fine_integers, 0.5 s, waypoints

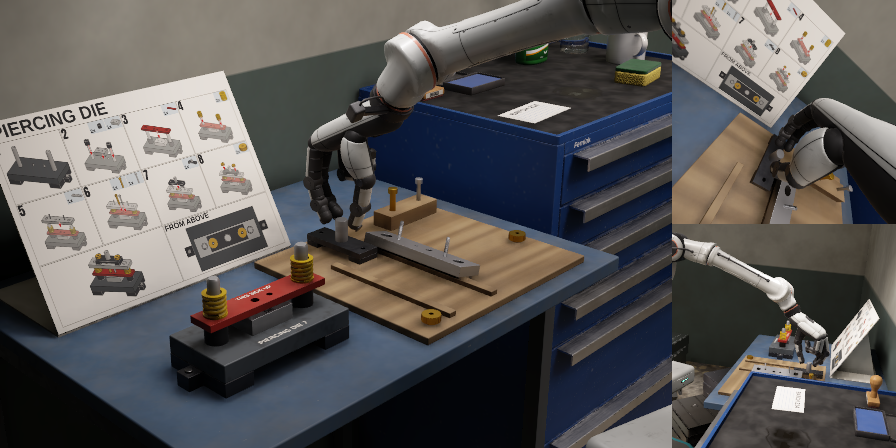R 685 219 76, 0 0 -100, 97 24 0, 30, tips 22 41 177, 34 92 178, 9 92 178, -14 58 92, -30 56 82. Base. Camera -554 966 645, 80 -47 -38, -51 -86 -1
68538,21905,7565,19375,24728,-85,2994,2152,4079,17696,3352,9174,17827,897,9232,17782,-1406,5768,9172,-3048,5619,8220,0,0,0

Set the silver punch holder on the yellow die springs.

68558,21859,8598,19314,24772,-93,2968,2175,4089,17699,3350,9149,17732,893,9226,17786,-1406,5674,9416,-2962,5519,8441,20,-16,0
